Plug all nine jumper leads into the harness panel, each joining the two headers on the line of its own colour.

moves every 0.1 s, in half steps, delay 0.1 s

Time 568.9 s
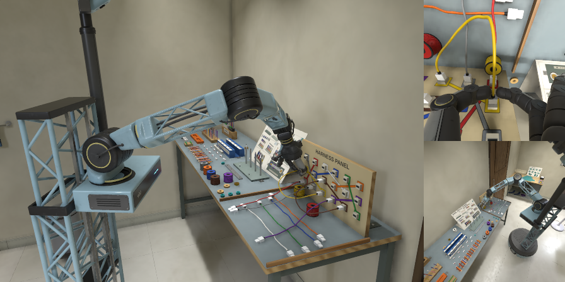C517 R603647600535592515466498594005t500483658i530621660m500511660r470625657e527539496

R505498502t500504500m500495500
R511498502t500505499m500495500
R517498505t500505497i500503497m500492496r500499501
R520498508t500515490i500499500m500477484r500494505
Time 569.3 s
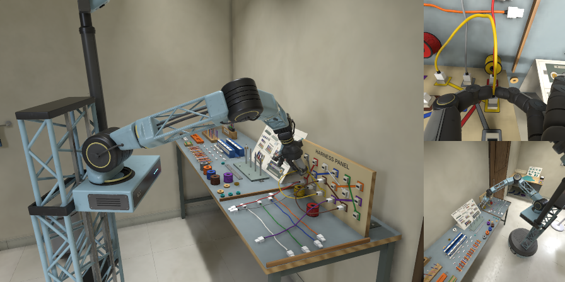C517 R604647600535592515466498594001t500485658i530621660m500509661r470625657e527540496

R522498509t500523483i500496503m500465470r500493506
R521496509t500525481i500494505m500463467r500492506
R525494510t500524483i500495504m500464469r500492506
R529492509t500523485i500496503m500465471r500492506
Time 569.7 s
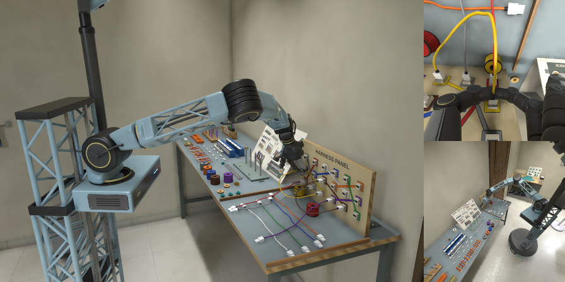C517 R605648601535592515467498594000t500488655i530613667m500507658r470616664e528541497

R529490510i500496502r500492505
Ri500497502r500492505
Ri500498501r500492505
Ri500495503r500492505
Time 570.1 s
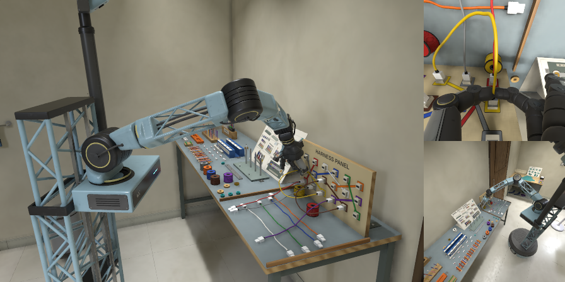C517 R605648601536592515467498594000t500488655i530609670m500507658r470606670e528541498

Ri500496503r500492505
R529490509t500522486i500497502m500465472r500493503
R517494506t500515491i500503498m500475482r500503498
R508498504t500500499i500512491m500496496r500516490
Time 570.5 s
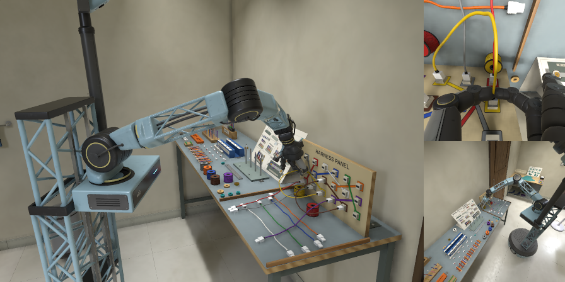C517 R605648601536592515467498594000t500488655i530605672m500507658r470599675e527540497

R503498501t500489503i500513491m500513502r500521487e500506496
R497494499t500487503i500512491m500516502r500519487e500504494
R487480494t500487503i500510491m500516502r500512490e496492489
R476462488498502501500t500493501i500506495m500507501
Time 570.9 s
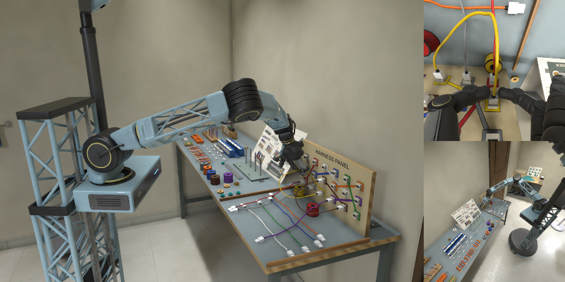C517 R604646600536592515466498594022t500477658i530619662m500522660r470622659e527539496

R473448461500516500500t500498500m500501500
R472448431501532502500i500505496r500503497e465434464
R478466399501550502500t500501500m500499500r500503497e463438458
R483486378500562500500r500503497e463442463
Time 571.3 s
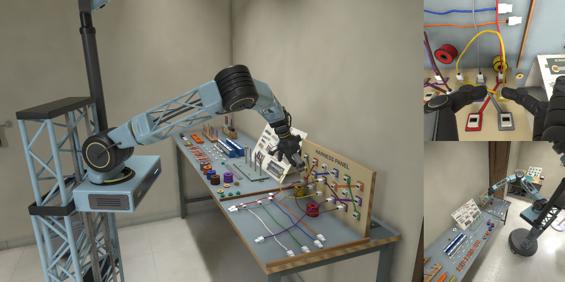C517 R599637587538592508487497599025t500475658i530624658m500523660r470619662e520527489

R486498371500568500500e465448468
R488500370500570500500r500506494e468456471
R490500369500570500500e472464476
R494500370499570498500e476472477
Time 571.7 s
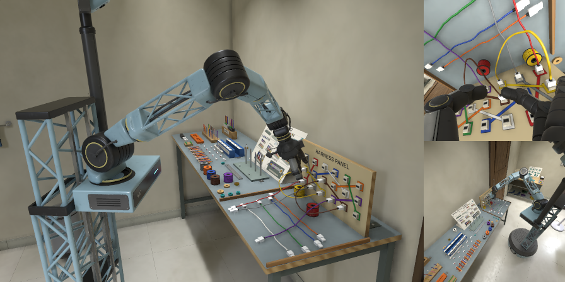C517 R596636563539592491531496595025t500475658i530625657m500523660r470618663e515519484

R500500372497570499500e482480479
R505500375498570501500e485488482
R507500376498570501500e489494483
R507502376497568499500e493500481
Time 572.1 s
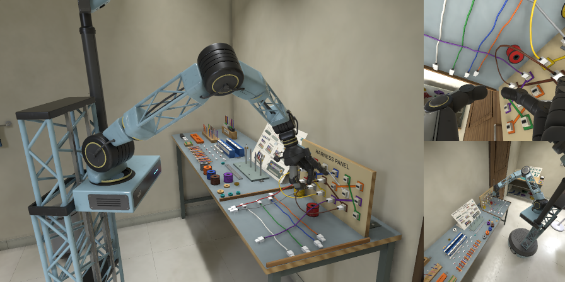C517 R596636532529591472577495564025t500475658i530625657m500523660r470619662e510514478

R507508374497568499500e499508481
R505524381497566499500e506520481
R506560402497554499500e520540484
R505596428498540501500e534562489
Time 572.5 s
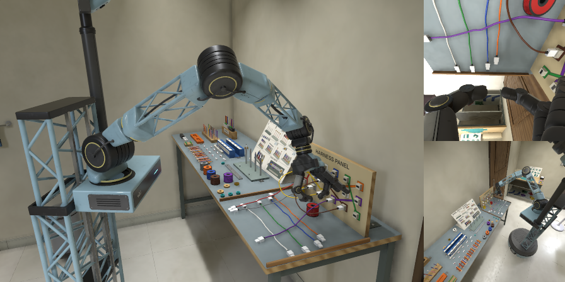C517 R597639510516591461596494526025t500475658i530625657m500523660r470619662e510516474

R503612456498526501500r500503497e539570496
R501606474499516498500e534564500
R500580487499508498500r500506495e524548502
R500552494e516532503
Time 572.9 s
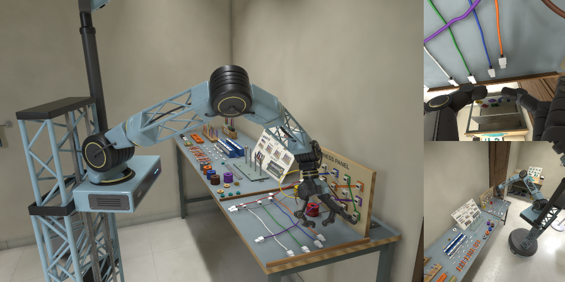C517 R597663501508591458600495508025t500475658i530625657m500523660r470618663e518532473

R501524497r500508493
Rr500503497
hold
hold
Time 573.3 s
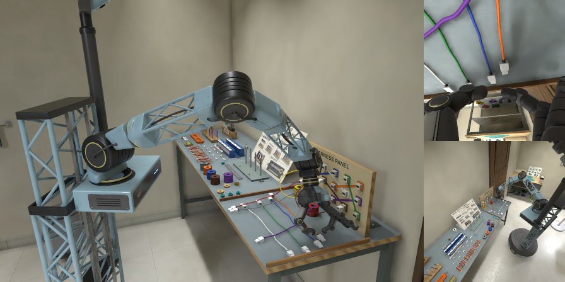C517 R597666500509590458599494508025t500475658i530625657m500523660r470624657e519533473

R497514497500496500500
R493530494500492500500
R492542490500492500500
R497544491e508526493
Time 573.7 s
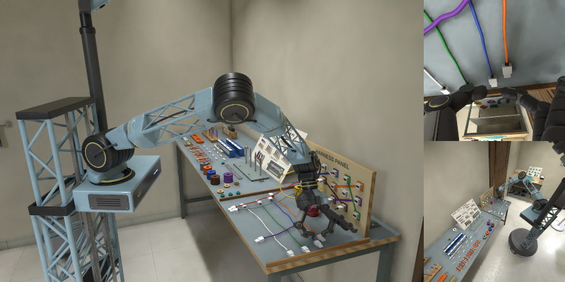C517 R597671499510590459599494512025t500475658i530625657m500523660r470624657e520535472

R498538494500498500500e508526493
R500526496
R499512498
hold
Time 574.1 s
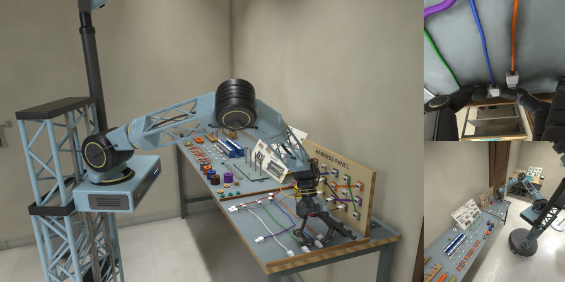C517 R596676498511590459599494513024t500476656i530625656m500523660r470624657e521539471

hold
Rt500499502
Rt500500502m500499500
R502510499t500503502m500495500
R503512501
Rm500495501
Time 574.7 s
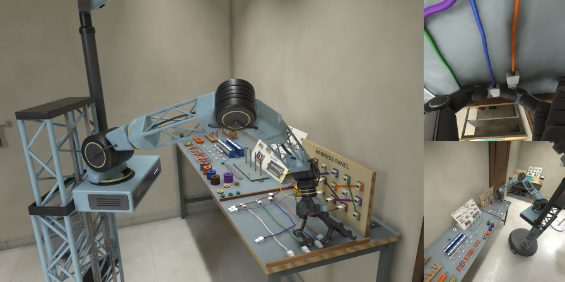C517 R596676498510591459599495513022t500476656i530626656m500522660r470624657e521539471

Rt500503501m500495500
Rt500502502m500495500
Rt500498501m500499499
Rt500507497i500497503m500485491r500497503
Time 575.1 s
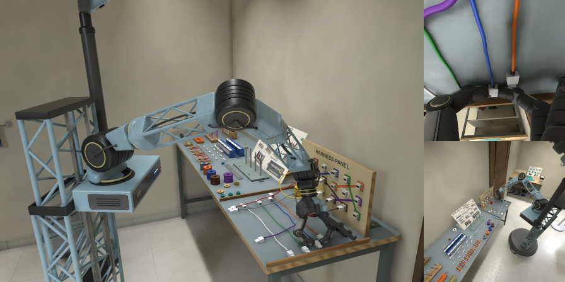C517 R596676498510591459599495513016t500478656i530626656m500517660r470624657e521539471

Rt500517491i500493506m500472480r500493506
R501508502t500524487i500492507m500465472r500493506
R500502500t500523488i500492507m500466474r500492506
R500490500t500524487m500464473r500492506
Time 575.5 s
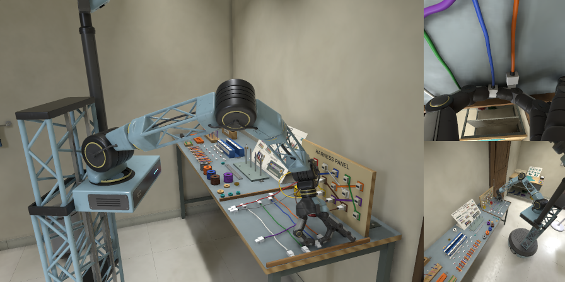C517 R597676498511591459599494513012t500479655i530624657m500514659r470618662e521539471

R500478500i500493506m500463471r500492506
R500462500i500492506r500492505
R500456500t500520488i500492506m500466474r500492505e488476496
R500458500t500517490i500492506m500470478r500492505e489478493
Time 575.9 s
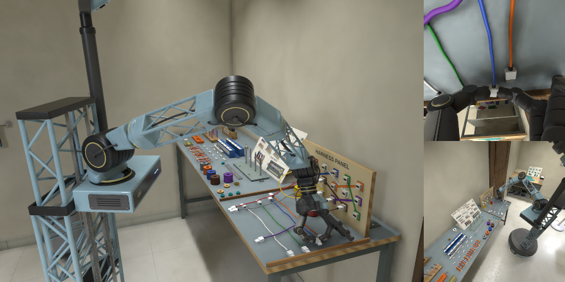C517 R597672498511590459599494513011t500480656i530617664m500515660r470610669e519536472

R499470498t500514493i500492505m500474483r500492505
R500482500t500511495i500492505m500479487r500491505
Rt500510495i500492505m500481488r500494503
Ri500492504r500498501
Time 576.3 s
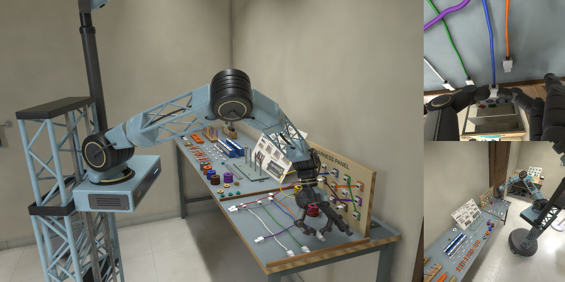C517 R596666498511590459599494513011t500480656i530607671m500515660r470600675e517532471

hold
Ri500510494r500509495
Ri500523484r500520487
Ri500522485r500522485
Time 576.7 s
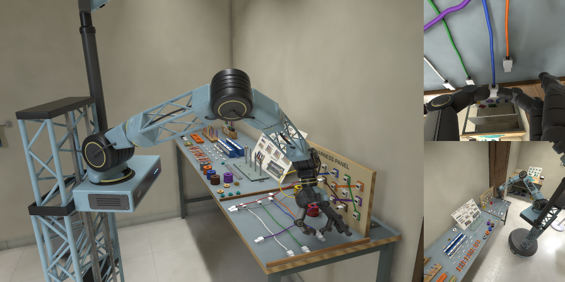C517 R596665498511590459599494513011t500480656i530607671m500515660r470602673e517532471

Ri500515487r500520485
Ri500508493r500512490
hold
hold
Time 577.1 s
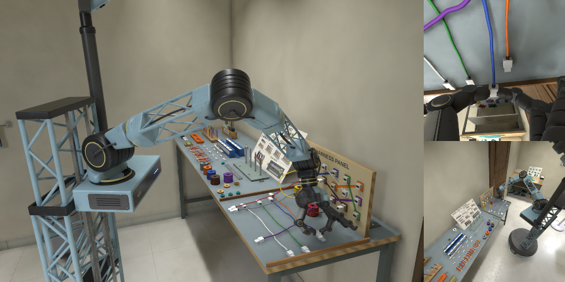C517 R596665498511590459599494513011t500480656i530626656m500515660r470624657e517532471

hold
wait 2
R500516500
R500530500
R500540500
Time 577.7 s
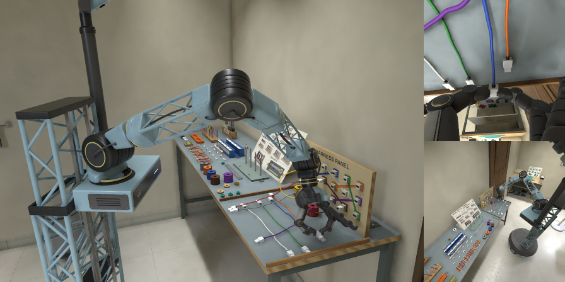C517 R596666498511590459599494513011t500480656i530626655m500515660r470624658e518532471

R501536502
R498528501e508522497
R500518500
hold
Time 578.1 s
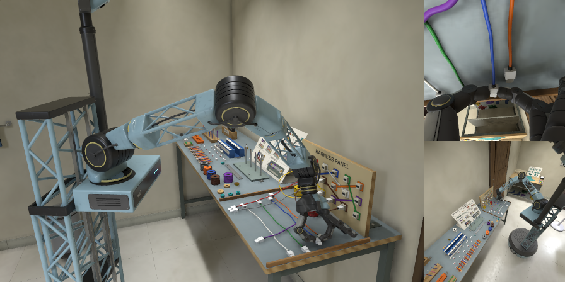C517 R597674498510590459599495513011t500480656i530626655m500515660r470624658e520537472

hold
hold
hold
R499502498t500508496m500485491r500502498
Rt500503499m500495498r500501499
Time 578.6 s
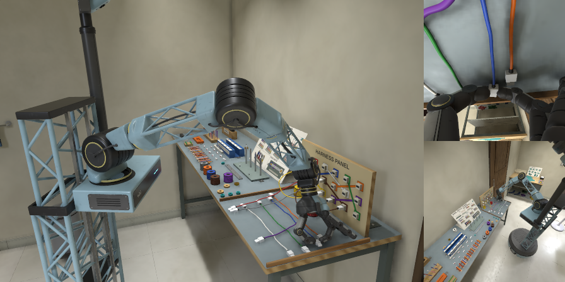C517 R597675498511590459599494513011t500480656i530626655m500515660r470624658e520538471

R500502500t500499500m500499500r500501500
R500502500m500501500r500501500
R499502496t500499499
R499504492m500500499
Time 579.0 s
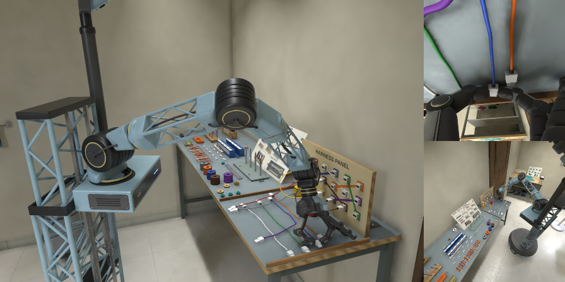C517 R597676498511590459599494513015t500478657i530626655m500516661r470624658e520538471

R502508493t500497499m500502499
R501512497t500495500m500507499
R500510500t500494502i500499501m500508500r500501499
Rt500494503m500508500
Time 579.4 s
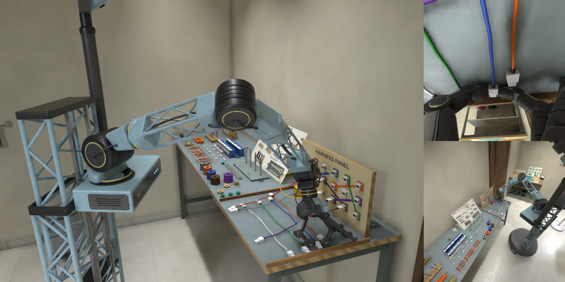C517 R597677497511590459599494513020t500477655i530626655m500519659r470623658e521539471

Rt500493504i500498502
Rm500504501
Rt500499504m500501501
R496504501t500503504m500496501
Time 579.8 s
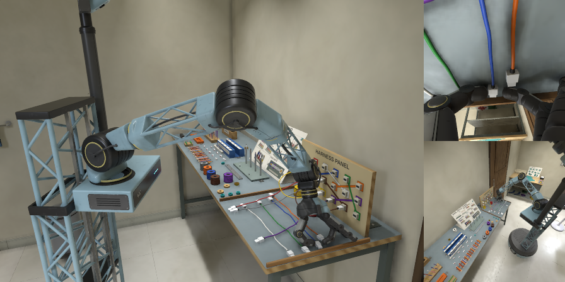C517 R597676497511590459599494513027t500475655i530626656m500526659r470623659e521539471

R495502504t500503503
R497508503t500503502m500495500
R501514502m500495500
R501514502m500495500
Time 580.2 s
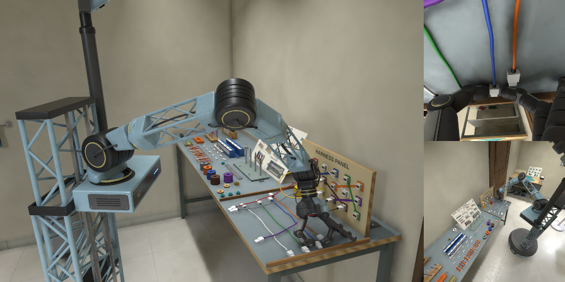C517 R596676497510590459599495513019t500479657i530625656m500521660r470623659e520539471

Rm500495500
Rt500497502m500499500
Rt500506497i500495504m500485492r500499500
R501512502t500516491i500493506m500472480r500496503
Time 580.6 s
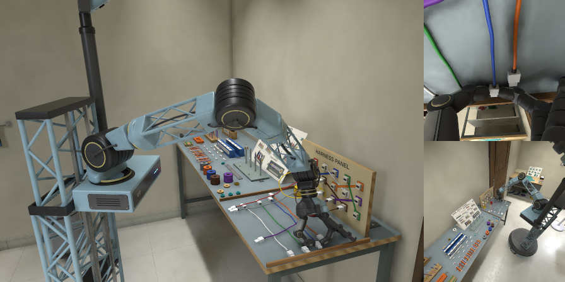C517 R596676497511590459599495513016t500479656i530626656m500518660r470623659e520538471

R501506502t500523487m500464472r500493505
R501492502i500493506m500466474r500494505
R500478500t500524487i500493506m500464473r500496503
R498464501t500523486i500492506m500463472r500497502e490480495
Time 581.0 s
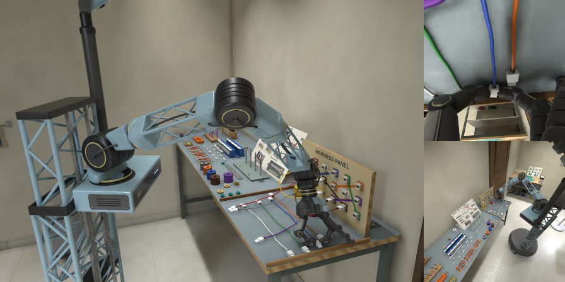C517 R596675497511590459599494513011t500481656i530620661m500516659r470611668e520537471

R500456500t500520488i500492506m500466475r500497502e489478493
R502460499t500517490i500492506m500470479r500495503e488476496
R500468500t500514492i500492505m500474483r500496503e491482499
R498484501t500511494i500492505m500479487r500498501
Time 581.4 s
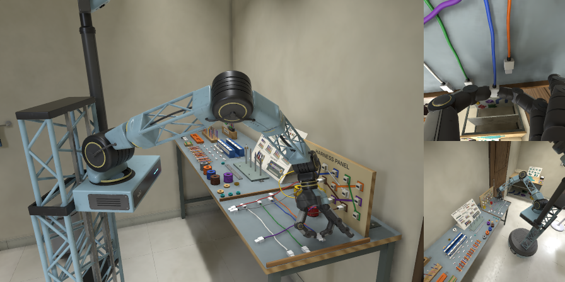C517 R596667497511590459599494513011t500481656i530610668m500516660r470603674e517532470

R500494500t500510495i500492505m500481489r500502498
Ri500492505r500503498
Ri500492504r500500499
Ri500509494r500508494
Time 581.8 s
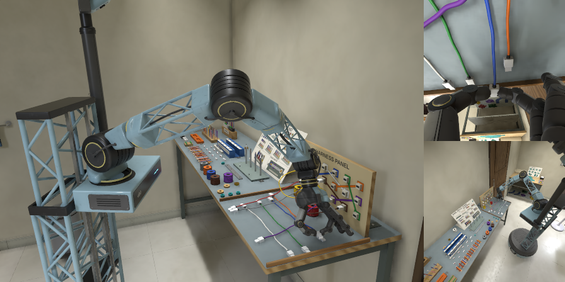C517 R596666497511590459599494513011t500481657i530601674m500516660r470604672e517532470

Ri500523484r500519486
Ri500523484r500522484
Ri500516488
hold
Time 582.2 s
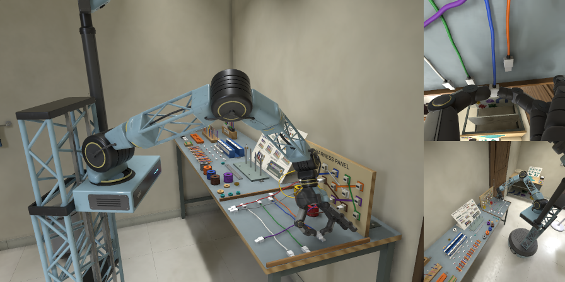C517 R596666497511590459599494513011t500481657i530623658m500516660r470624657e517532470

hold
hold
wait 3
R506494483
R513488461
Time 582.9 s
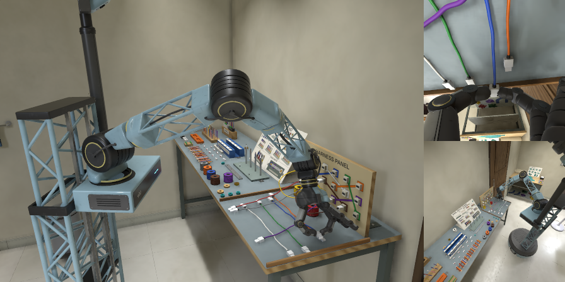C517 R597666496511590459599495513011t500481657i530626656m500516660r470626656e517532470

R522480432497500499500
R529474410496500500500e482496464
R534466396e480498456
R535460387498500501500e477494455
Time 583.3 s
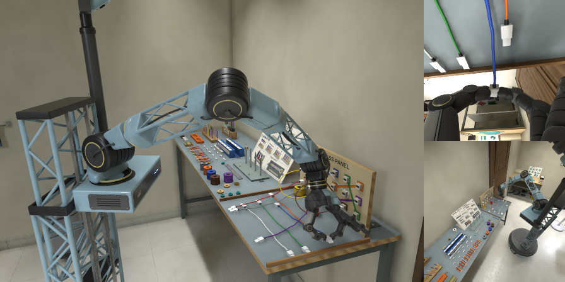C517 R602660479510590457599495513011t500481657i530626656m500516660r470626656e513531463

R536446391497500499500e475488460
R533432398e472482465
R529416410e470474471
R523402425497498499500e468466478
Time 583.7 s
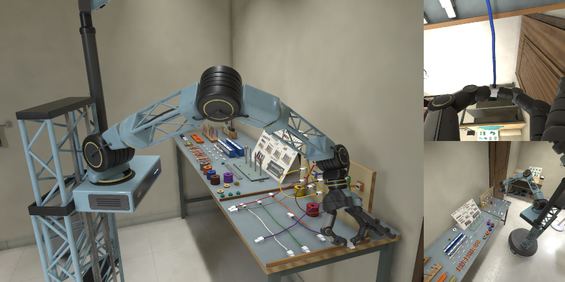C517 R609646457511589456599495513011t500481657i530626656m500516660r470626656e507527455

R516388456e466454489
R506378483500496500500e464444501
R499372503500494500500e462438508
R494372513498492501500e461440510
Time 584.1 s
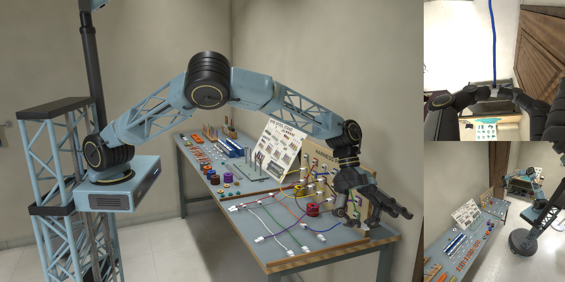C517 R611625451512589456599495516011t500481657i530626656m500516660r470626656e502519454

R494374519498484501500
R492376524500476500500
R483382530500464500500e435434498
R472394538500454500500e424436490
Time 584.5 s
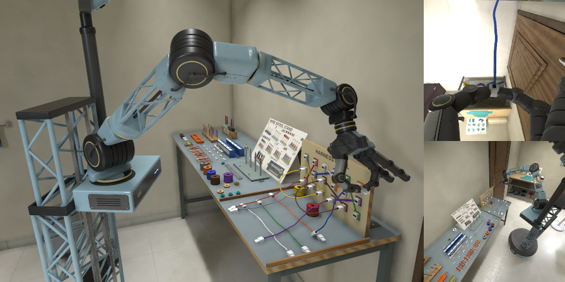C517 R610598456518589458595495530011t500481657i530626656m500516660r470626656e492505456

R449418551500448500500e412432486
R428438565500448500500e402430489
R412456573500450500500e399436493
R408468575501452502500e400444494
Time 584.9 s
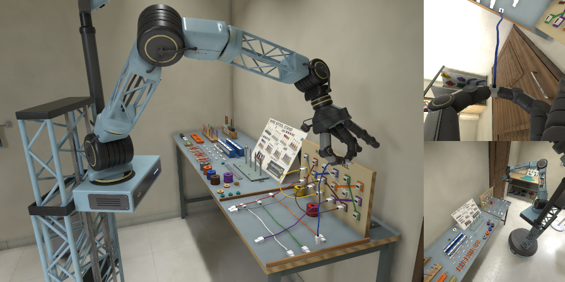C517 R596581470534588468575495566011t500481657i530626656m500516660r470626656e468487454

R409474572503456501500e404452495
R411476571503458501500e410460493
R415476570503458501500e415470489
R418476567503458501500e420480485
